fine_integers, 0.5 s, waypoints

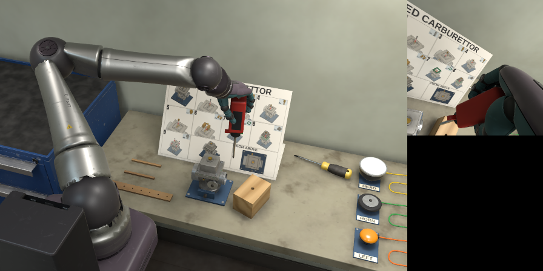R 522 -172 327, 5 -8 -100, 95 -30 7, 32, tips -7 22 121, 22 64 124, 6 73 126, -11 80 122, -28 68 109. Base. Camera -445 -399 1097, 72 23 -65, 30 -95 0
52224,-17192,32653,24566,17979,-122,3208,-684,2152,12065,2212,6391,12426,591,7328,12579,-1149,8032,12192,-2781,6792,10940,0,0,0

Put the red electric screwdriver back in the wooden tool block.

50776,-24073,24760,27321,13394,-473,1765,265,5216,11299,2055,5089,11964,475,6294,12240,-1126,7581,12161,-2762,6860,10936,-2,-3,-5
